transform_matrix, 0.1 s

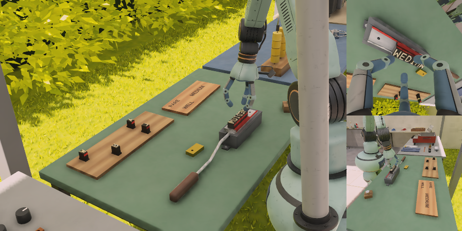R 294 -236 119, 4 17 -99, -5 99 16, 48, tips 0 -32 146, 27 16 147, -27 16 146. Base. Camera -230 879 745, 52 -71 -48, -82 -56 -5
matrix: -0.998 -0.052 0.042 0.294 -0.044 0.985 0.166 -0.236 -0.050 0.163 -0.985 0.119; gripper: 0.048; thumb: 0.000 -0.032 0.146; index: 0.027 0.016 0.147; middle: -0.027 0.016 0.146
base: 0.000 0.000 0.000

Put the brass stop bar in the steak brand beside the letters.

matrix: -0.974 -0.156 0.163 0.305 -0.159 0.987 -0.002 -0.207 -0.161 -0.028 -0.987 0.134; middle: -0.027 0.015 0.146
